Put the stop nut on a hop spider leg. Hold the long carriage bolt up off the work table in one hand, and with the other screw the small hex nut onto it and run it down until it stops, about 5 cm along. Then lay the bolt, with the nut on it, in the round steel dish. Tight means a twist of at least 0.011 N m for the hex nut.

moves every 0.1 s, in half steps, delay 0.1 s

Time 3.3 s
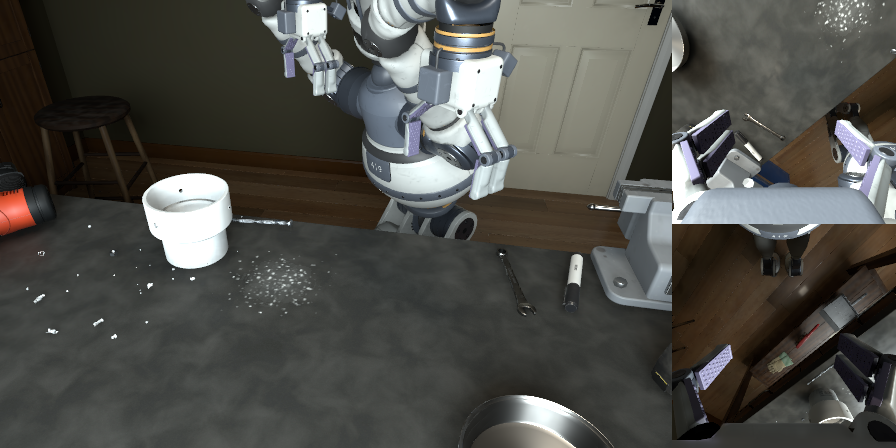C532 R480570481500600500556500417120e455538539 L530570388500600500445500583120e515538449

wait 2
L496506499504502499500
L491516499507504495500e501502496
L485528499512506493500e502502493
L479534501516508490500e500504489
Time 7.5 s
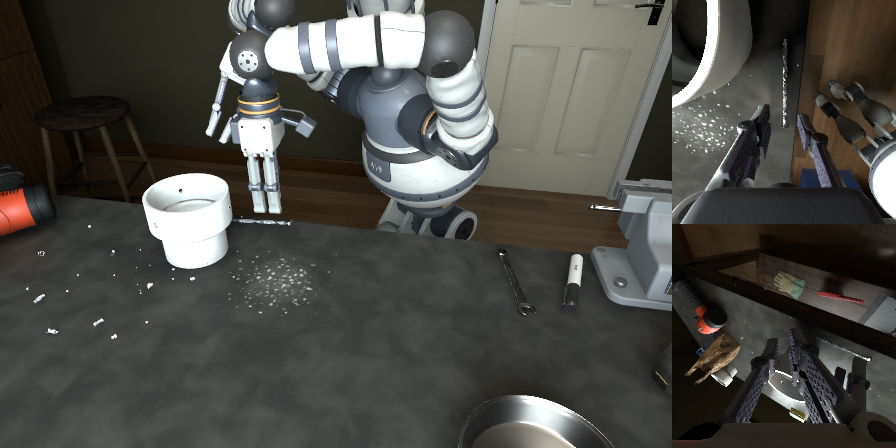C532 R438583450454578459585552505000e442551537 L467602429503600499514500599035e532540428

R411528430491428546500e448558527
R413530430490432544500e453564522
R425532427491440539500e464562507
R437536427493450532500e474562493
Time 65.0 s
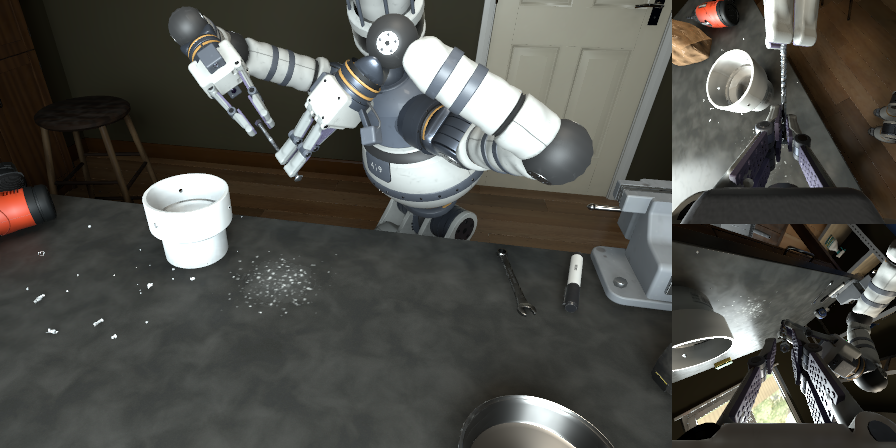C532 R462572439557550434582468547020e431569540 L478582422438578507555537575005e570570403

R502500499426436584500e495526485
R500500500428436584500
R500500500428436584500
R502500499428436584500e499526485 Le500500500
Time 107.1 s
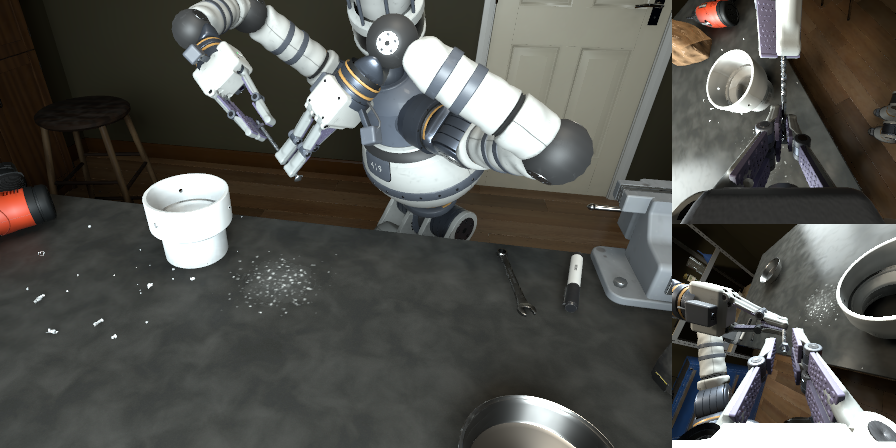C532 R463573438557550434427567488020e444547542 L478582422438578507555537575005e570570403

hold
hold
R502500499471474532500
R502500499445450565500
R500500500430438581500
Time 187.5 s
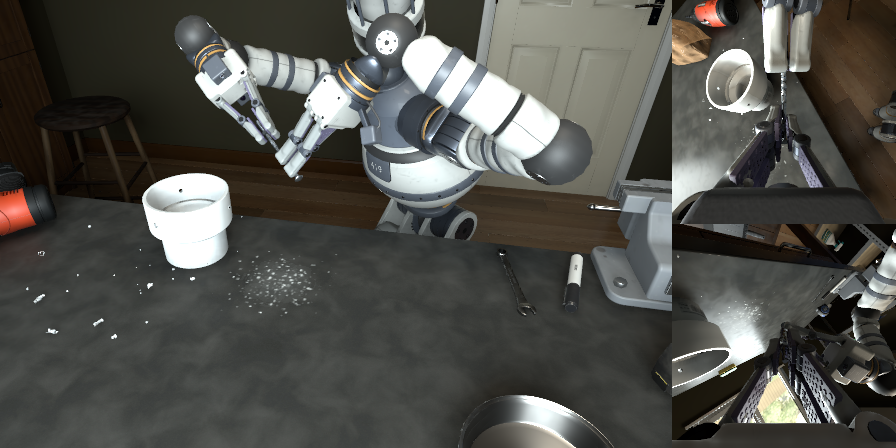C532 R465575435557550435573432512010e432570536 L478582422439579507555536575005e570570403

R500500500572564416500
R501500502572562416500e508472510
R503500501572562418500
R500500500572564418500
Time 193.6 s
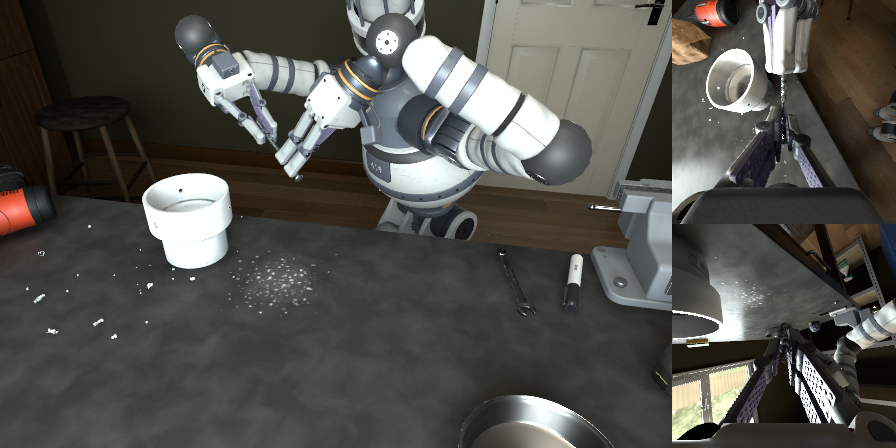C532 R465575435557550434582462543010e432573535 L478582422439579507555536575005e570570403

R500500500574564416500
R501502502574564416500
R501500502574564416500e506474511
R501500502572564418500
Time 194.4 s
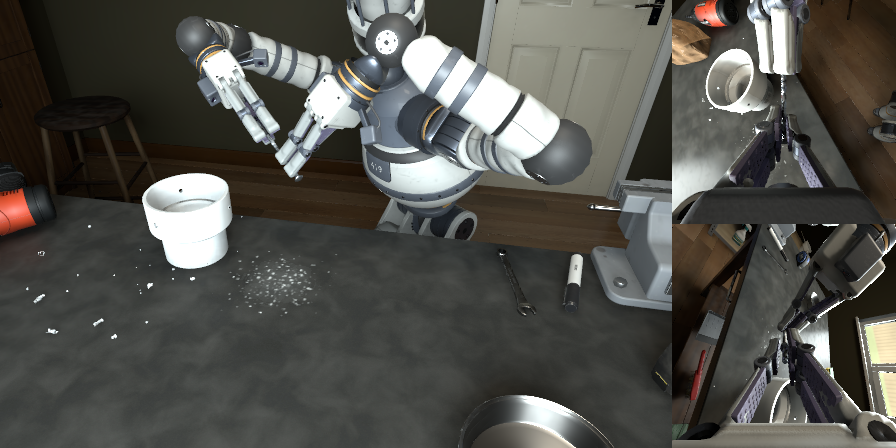C532 R465575435557550434479431430010e435561539 L478582422439579507555536575005e570570403

R502498499572564418500
R500500500572564416500
R500500500572564416500
R500500500572562418511
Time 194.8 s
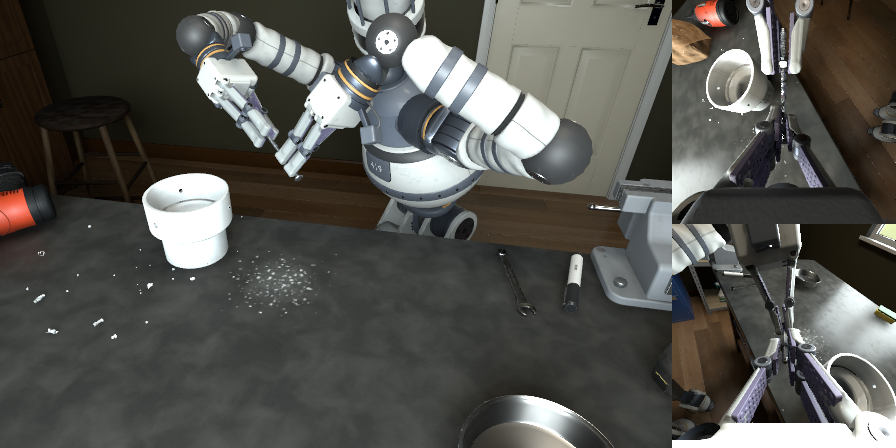C532 R466575435557549434425498434009e438555540 L478582422439579507555536575005e570570403

R500498500572562418500e521470499
R502498499568560424500
R500500500545540449500
R500500500518516480500
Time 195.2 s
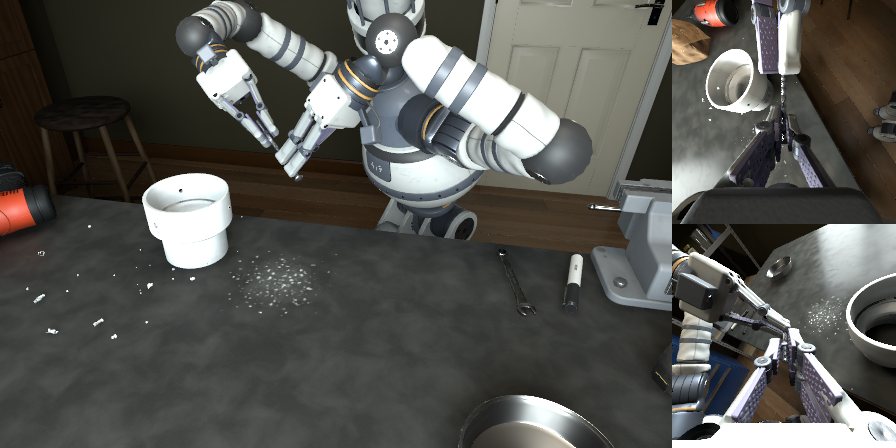C532 R466575435557550434425563483015e442550540 L478582422439579507555536575005e570570403

hold
R500500500500500500500
R500500500
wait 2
R500500500472476534500
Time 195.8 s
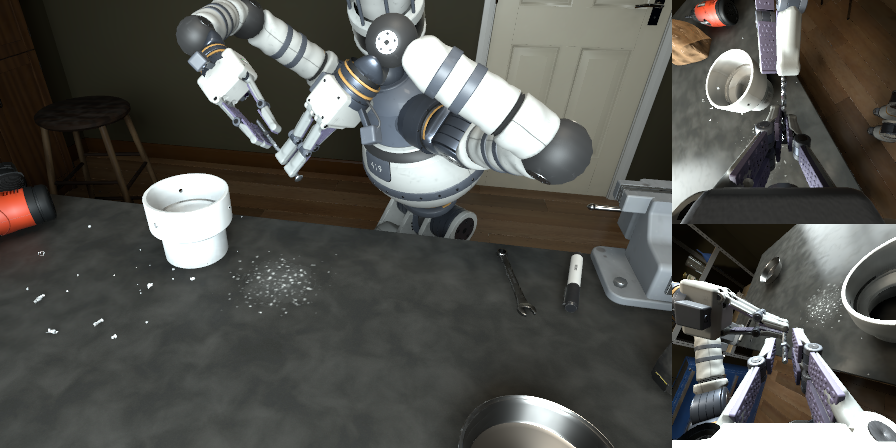C532 R466575435557550434427567488021e442550540 L478582422439579507555536575005e570570403

R500500500443450566500
R500500500430438581500e477534500
R500502500428438584500
R500502500428438584500
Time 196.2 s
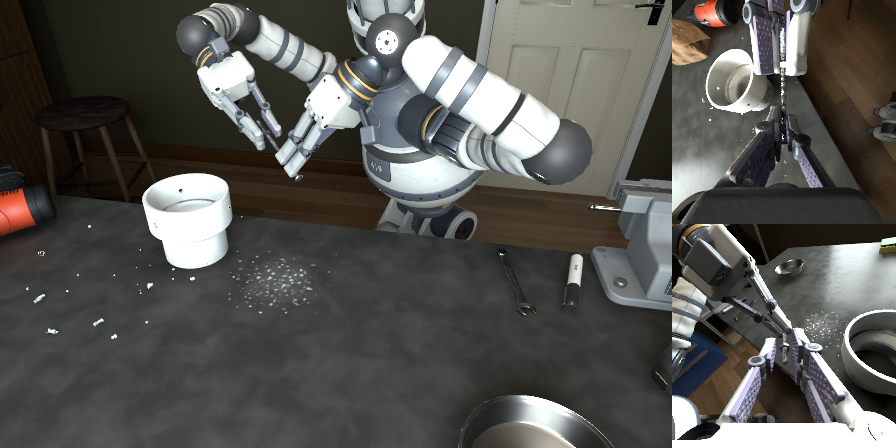C532 R466575435557550434419520445021e440553540 L478582422439579507555536575005e570570403

R500500500426436584500
R498500501430436583500e482536496
R498502501428436584500
R498500501428436584500
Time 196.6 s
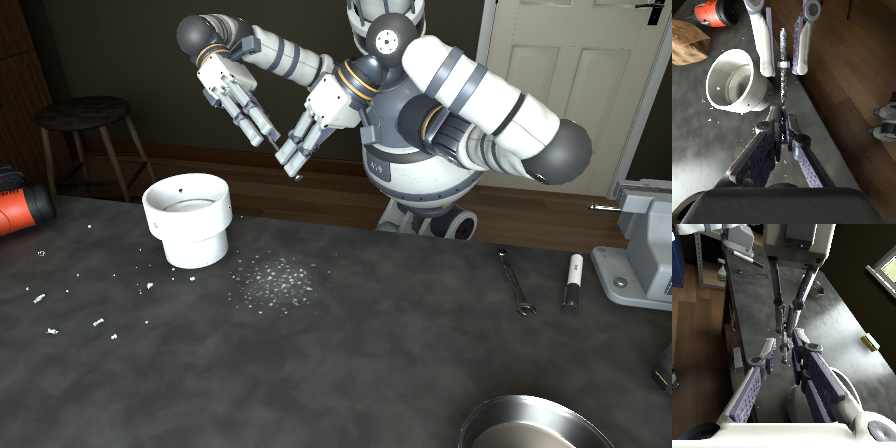C532 R465575435557550434469439427021e435561539 L478582422439579507555536575005e570570403

R500502500428436582500
R499500498428436584500e490534489
R499500498428438584500
R499500498426436584500
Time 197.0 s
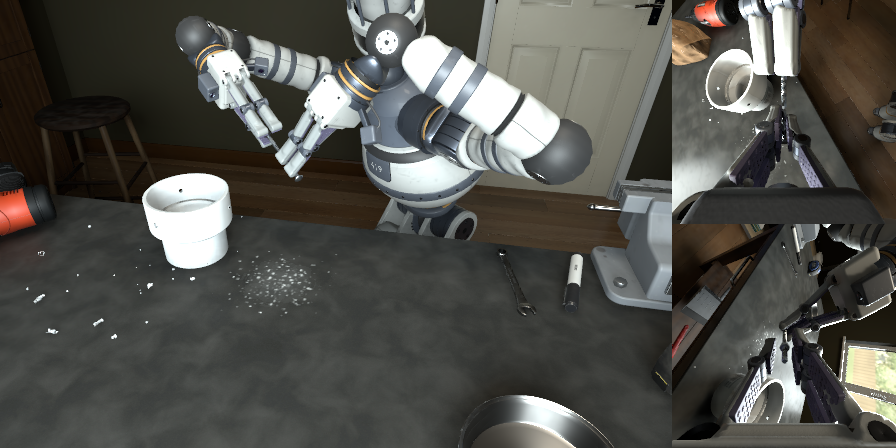C532 R465575435557550435531413461021e433566538 L478582422439579507555536575005e570570403

R500500500426436584500
R500500500428436584500e493532488
R500500500428438584500
R499500498428436584500
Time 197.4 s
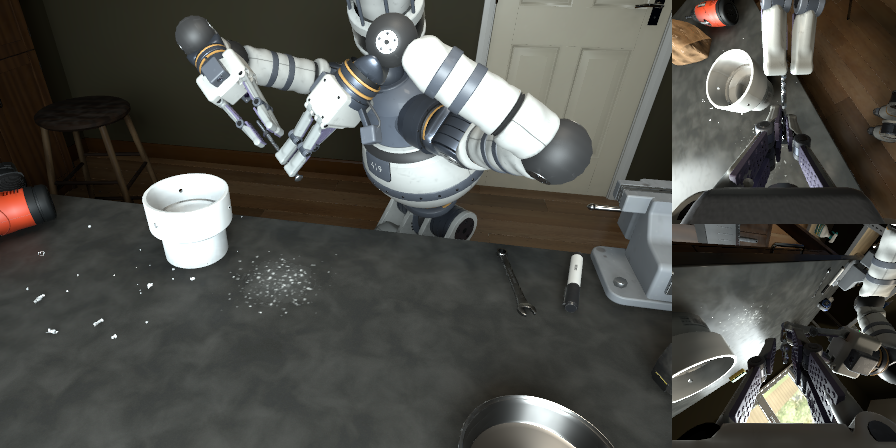C532 R465575435557550434581452533021e432573535 L478582422439579507555536575005e570570403

R501500497428436584500
R501498497428436584500e501526485
R500498500428438584500
R500500500426436584500
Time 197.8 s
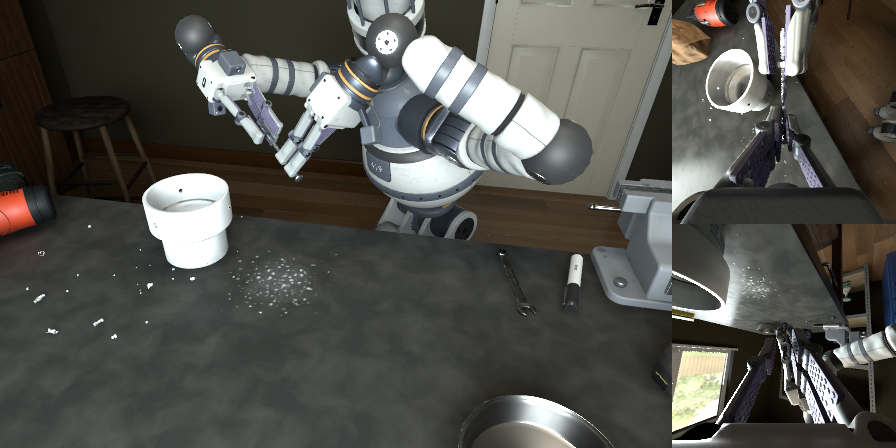C532 R465575435557550434563525574021e432578532 L478582422439579507555536575005e570570403

R503500501426436584500
R502500499428438584500e502522487
R502500499428436584500
R500500500428436584500
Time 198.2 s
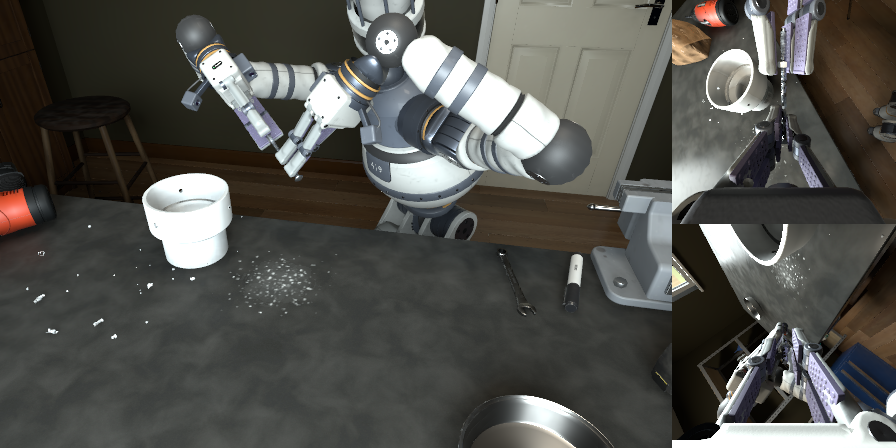C532 R465575435556550434507576564021e432581531 L478582422439579507555536575005e570570403

R500500500426436584480
R501500502426436584500e503520486
R500500500437446572500
R500500500483486519500
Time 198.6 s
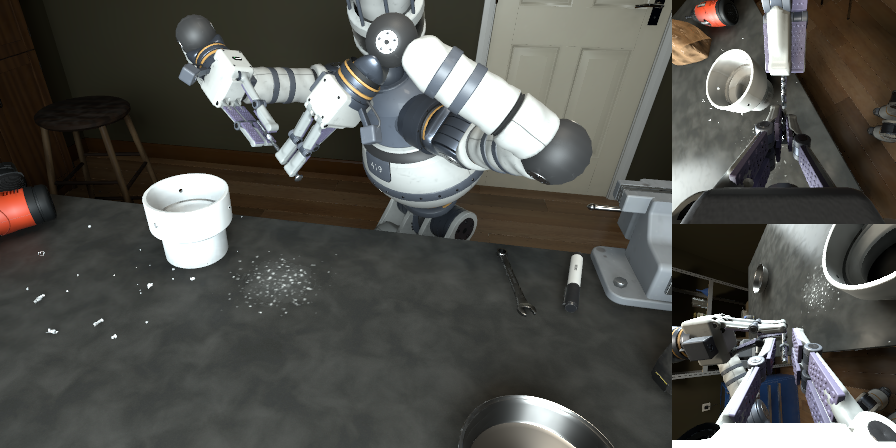C532 R465575435557550434437577503013e432585528 L478582422439579507555536575005e570570403

R500500500536530459500
R500500500566556425500e498486507
R499500498572564416500
R499500498572564416500
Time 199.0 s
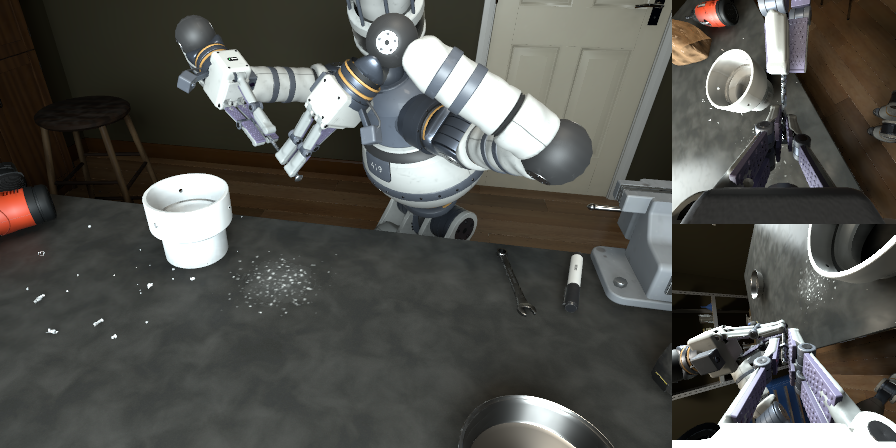C532 R465575435557550434477586546010e432583529 L478582422439579507555536575005e570570403

R500498500572564416500e498482511
R500500500574564416500
R500500500572564416500
R499502498572562416500e500480511
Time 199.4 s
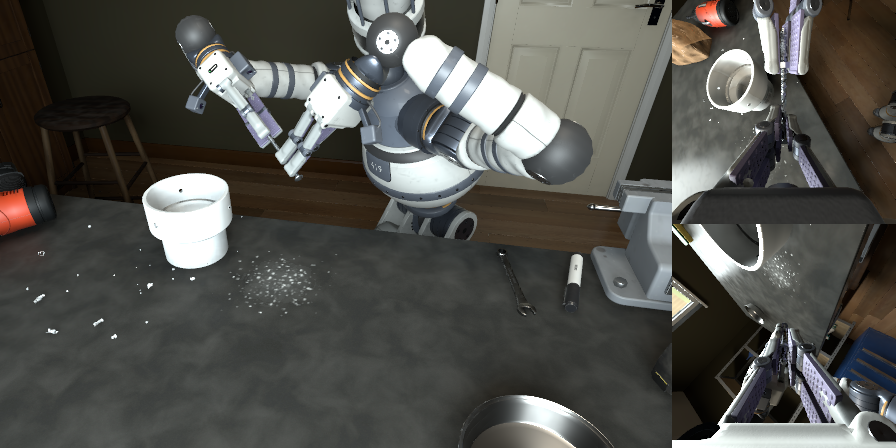C532 R465575435557550434540553575010e432580531 L478582422439579507555536575005e570570403

R500500500574564416500
R500500500574564416500e501480508
R500502500572564418500
R500500500572564416500
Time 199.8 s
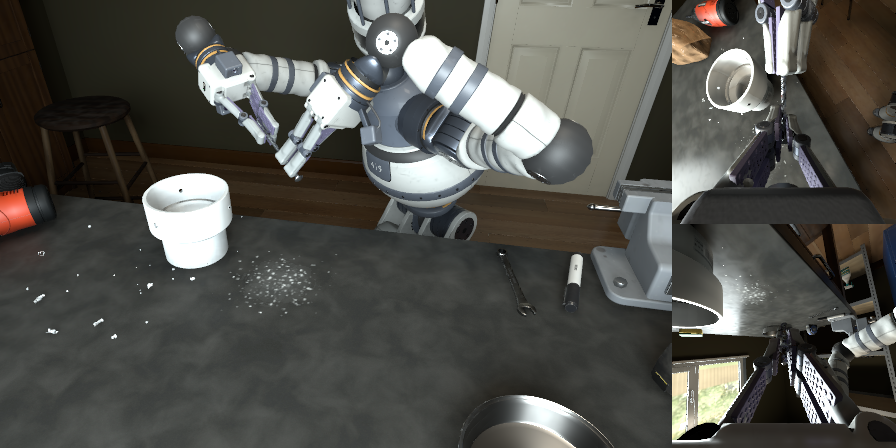C532 R465575435557550434582471549010e432575534 L478582422439579507555536575005e570570403

R500500500572564416500e503474509
R500500500572562416500
R500500500574564416500
R500500500572564416500e506472511
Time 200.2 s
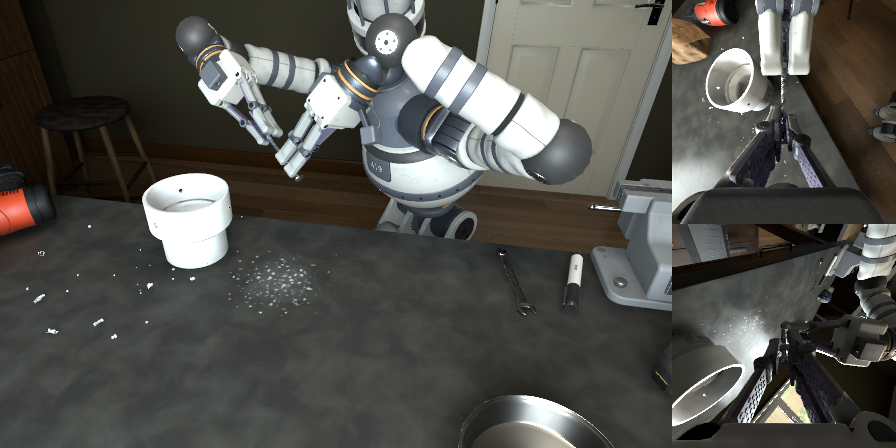C532 R465575435557550435556418486010e432569536 L478582422439579507555536575005e570570403

R500500500572564418500
R500500500572562416500
R500500500574564416500e510472509
R500500500572564418500
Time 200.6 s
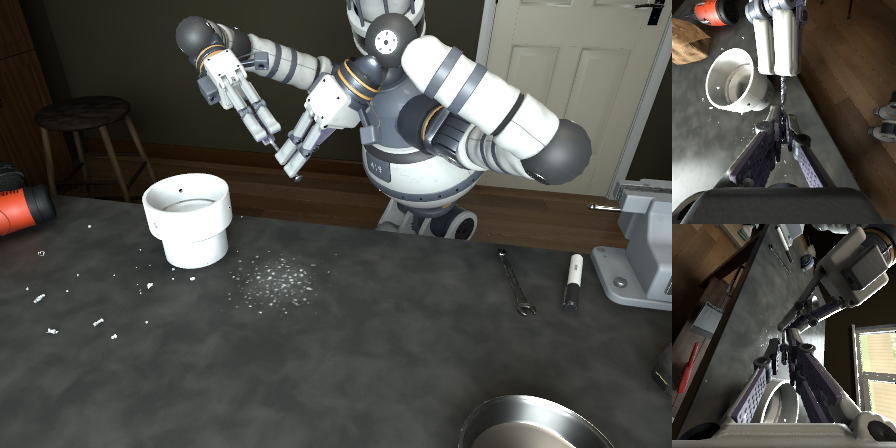C532 R466575435557549435488426434010e434564538 L478582422439579507555536575005e570570403

R500500500572564418500
R500500500572564416500
R500500500572562418500e517470505
R500500500574564418500
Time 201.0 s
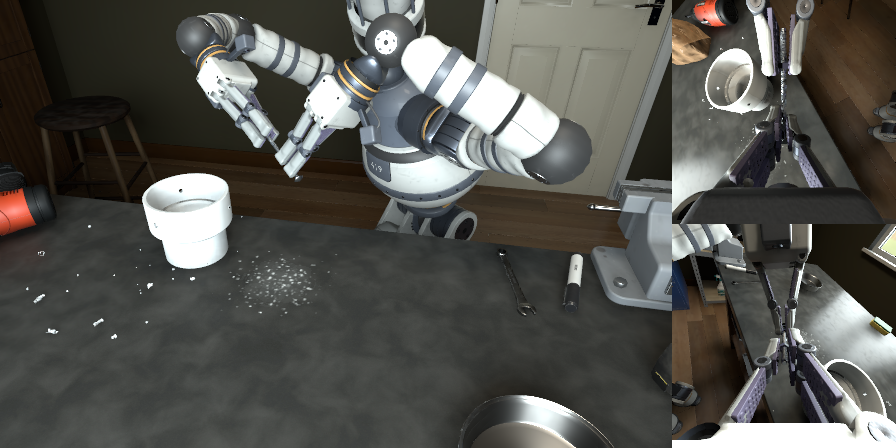C532 R466575435557549434430488430010e437557539 L478582422439579507555536575005e570570403

R502500499574564418510
R502498499572564418500
R500498500567558422500e519476499
R500500500544538450500
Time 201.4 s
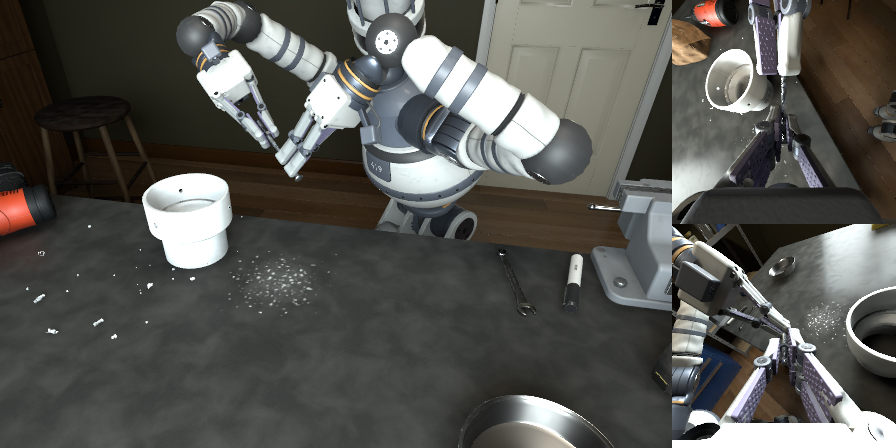C532 R466575435557549434423559477019e441551540 L478582422439579507556536575005e570570403

R500502500518516480500
hold
hold
hold
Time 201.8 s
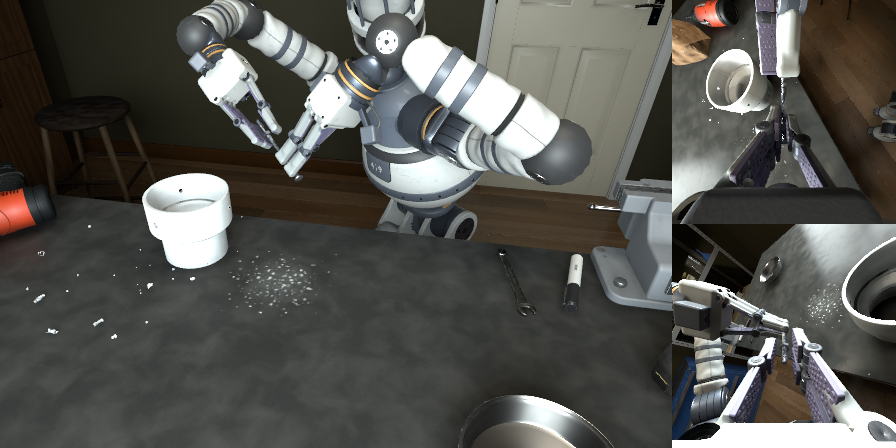C532 R466575435557550434427567488020e442550540 L478582422439579507555536575005e570570403

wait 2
R500500500471476532500
R500500500443450566500
R500500500430438581500e477532500
R500500500428436584500
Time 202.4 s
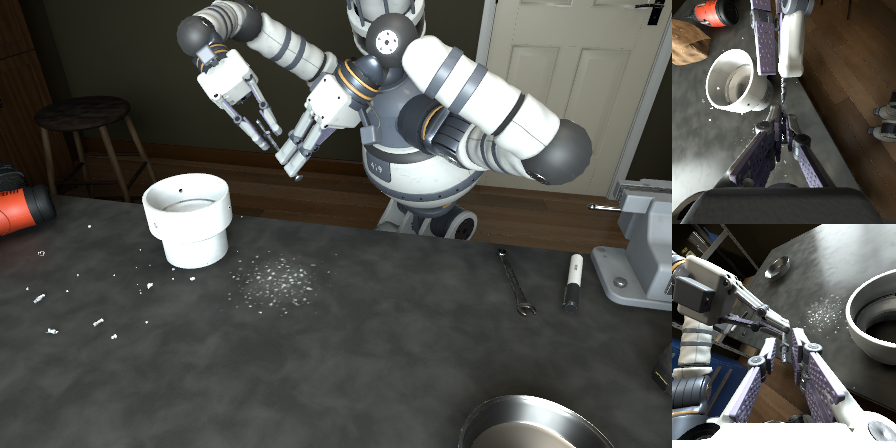C532 R466575435557550434419546465020e441552540 L478582422439579507555536575005e570570403

R498500501428436584500
R498502501426436584500
R500502500426436584500e482536496
R500502500428438582500
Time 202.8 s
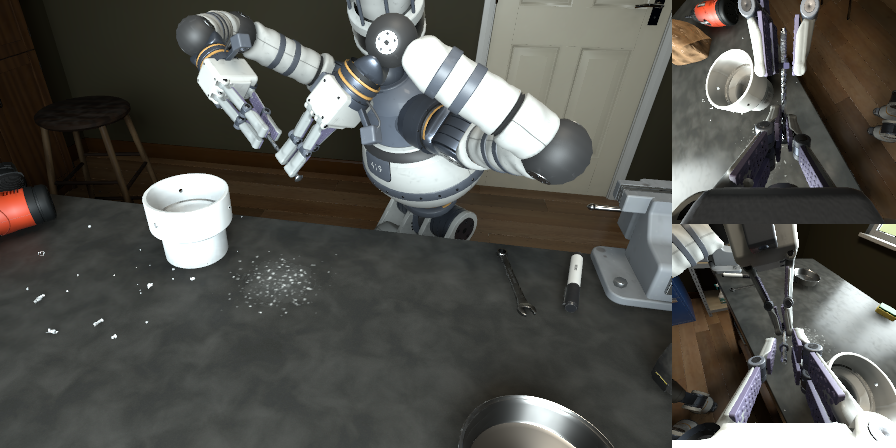C532 R466575435557550434446463425020e436560539 L478582422439579507555536575005e570570403

R500500500428436584500
R498500501430436583500
R500500500428436584500e490532489
R499500498428438582500
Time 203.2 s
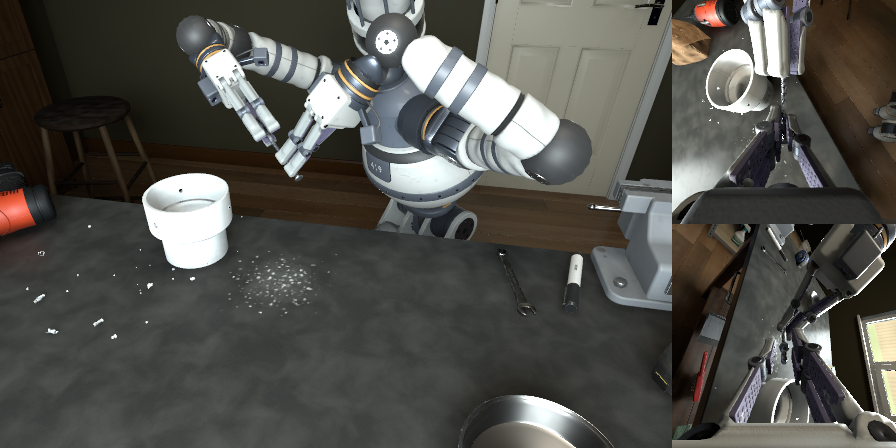C532 R465575435557550435514416448020e433566537 L478582422439579507555536575005e570570403

R499500498428438584500
R499500498428438584500e493530488
R500500500428436584500
R500500500430436583500
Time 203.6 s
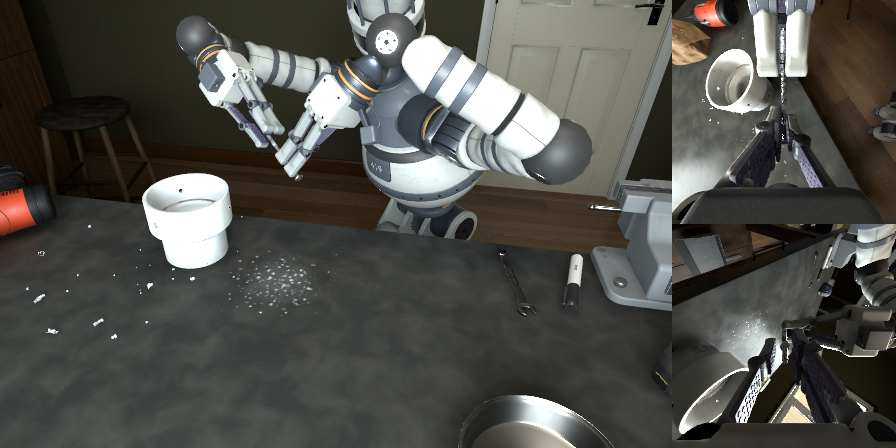C532 R465575435556550434572431510020e432572535 L478582422439579507555536575005e570570403

R500500500428436584500
R499500498428438582500e498526488
R499500498428438584500
R502500499426436584500e500524483
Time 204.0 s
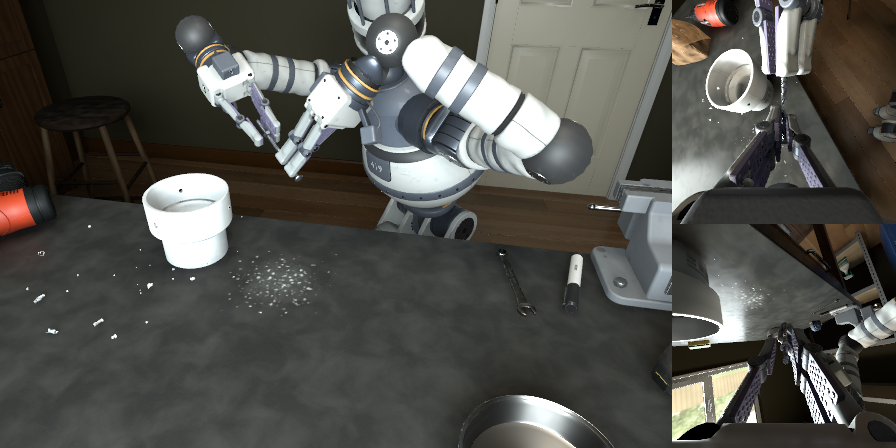C532 R465575435557550434577497564020e432577533 L478582422439579507555536575005e570569403

R502500499426436584500
R500500500428436584500
R500498500428438584500e502520487
R502498499428438584500
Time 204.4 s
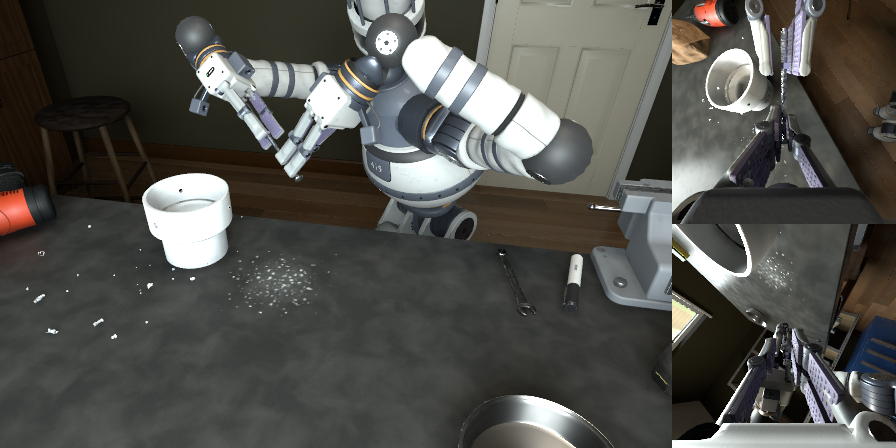C532 R465575435557550434525566571020e432581531 L478582422439579507555536575005e570570403

R502500499428438584500
R503498501426436584480e503518490
R501502502428436584500
R500502500437444572500
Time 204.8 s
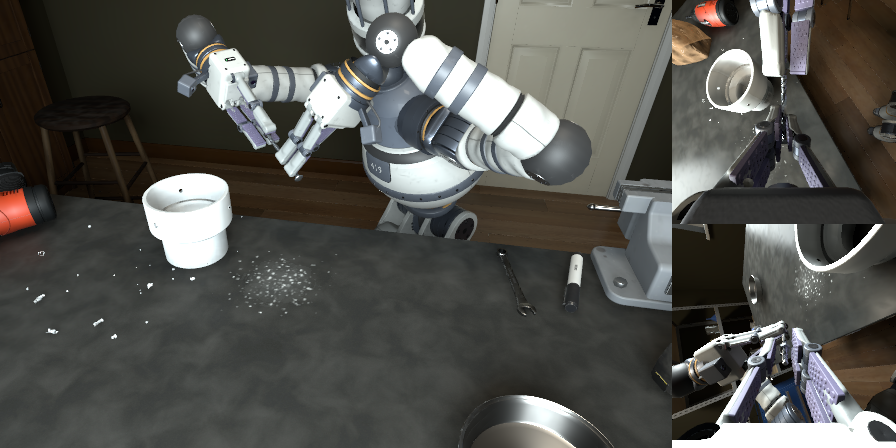C532 R466575435556550434463587533020e432584529 L478582422439579507555536575005e570570403

R500500500483484519500e502506495
R500500500534530460500
R500500500564558425500
R499500498572564418500e498484507
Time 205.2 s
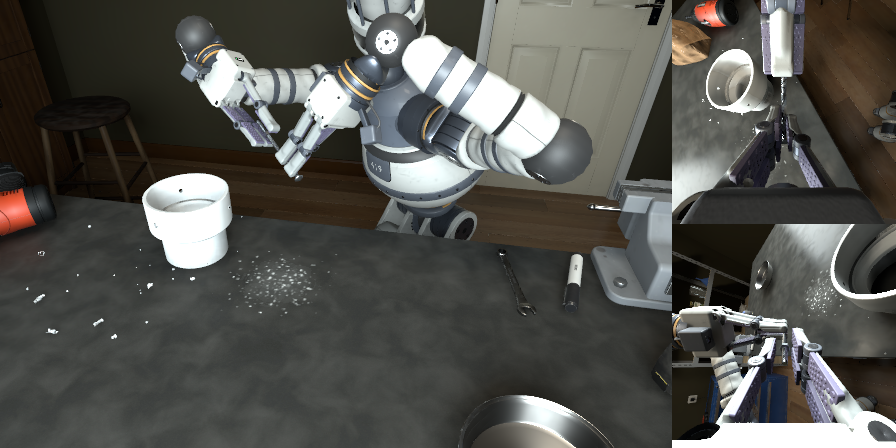C532 R466575435557549434453585523019e432584529 L478582422439579507555536575005e570570403

R499500498574564416500
R499500498572562416500
R498500501572564416500
R498500501572564416500e498482511
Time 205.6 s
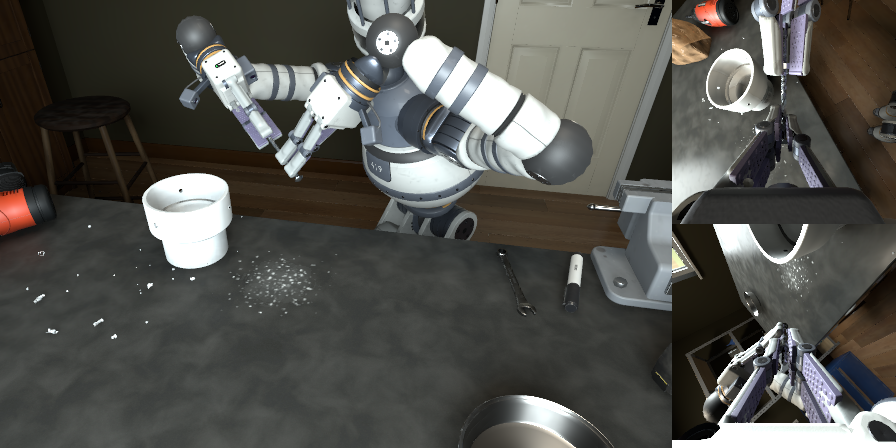C532 R466575435557550434523567570010e432580531 L478582422439579507555536575005e570570403

R500500500574564416500
R500500500574564416500
R500500500572564416500e500480511
R500500500572564416500
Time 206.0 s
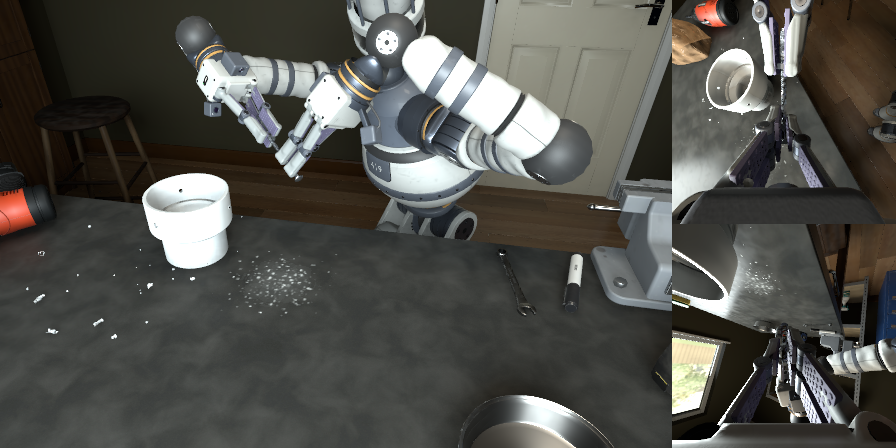C532 R466575435557550434576500565010e432576533 L478582422439579507555536575005e570570403

R500500500572564416500
R500500500572562416500
R500500500572564416500e503476509
R500500500574564416500
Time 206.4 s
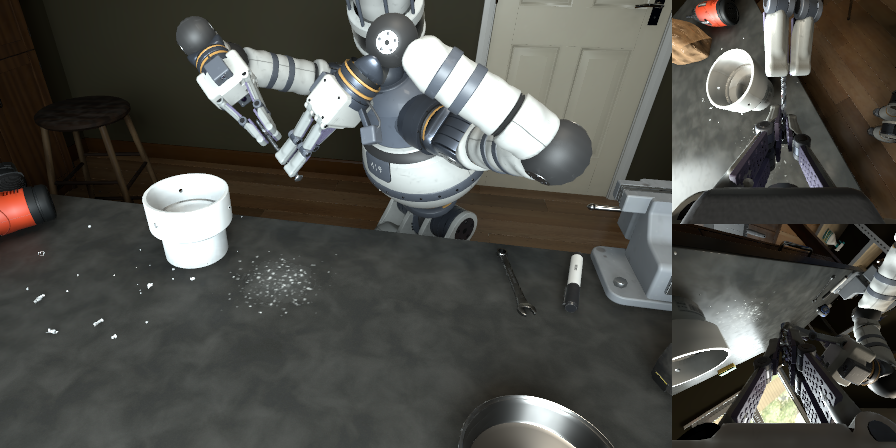C532 R466575435557549434573432512010e432571536 L478582422439579507555536575005e570570403

R500500500574564416500
R500502500572564416500e505476509
R500500500574564416500
R500500500574564416500
